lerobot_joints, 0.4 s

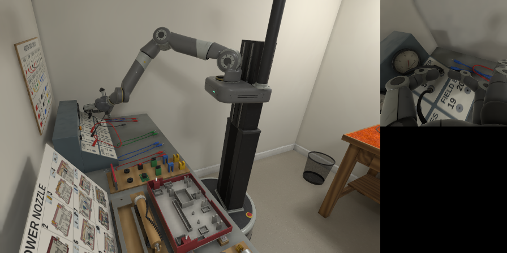R joints 33 73 28 84 43 -50 86, 833 -265 116, 72 -46 -52, -67 -65 -36, 17, tips 0 -21 157, 30 122 160, 0 19 160, -30 125 156. Torso joints 919. Base. Camera 566 1036 609, -26 -87 -43, -96 26 6
{"j1.pos": 33.2, "j2.pos": 73.0, "j3.pos": 27.8, "j4.pos": 84.3, "j5.pos": 42.8, "j6.pos": -50.4, "j7.pos": 85.8, "grip.pos": 11, "thumb_x.pos": 0.0, "thumb_y.pos": -21.4, "thumb_z.pos": 157.2, "index_x.pos": 30.3, "index_y.pos": 121.6, "index_z.pos": 159.8, "middle_x.pos": 0.0, "middle_y.pos": 18.7, "middle_z.pos": 160.0, "ring_x.pos": -30.3, "ring_y.pos": 125.3, "ring_z.pos": 156.4, "t1.pos": 919.5, "forward.pos": 0.0, "left.pos": 0.0, "turn_left.pos": 0.0}

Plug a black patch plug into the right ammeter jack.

{"j1.pos": 31.3, "j2.pos": 66.9, "j3.pos": 20.9, "j4.pos": 80.6, "j5.pos": 54.4, "j6.pos": -22.3, "j7.pos": 65.1, "grip.pos": 10, "thumb_x.pos": 0.0, "thumb_y.pos": -20.6, "thumb_z.pos": 157.7, "index_x.pos": 30.3, "index_y.pos": 125.0, "index_z.pos": 156.4, "middle_x.pos": 0.0, "middle_y.pos": 18.7, "middle_z.pos": 160.2, "ring_x.pos": -30.3, "ring_y.pos": 124.5, "ring_z.pos": 157.2, "t1.pos": 919.4, "forward.pos": 0.0, "left.pos": 0.0, "turn_left.pos": 0.0}
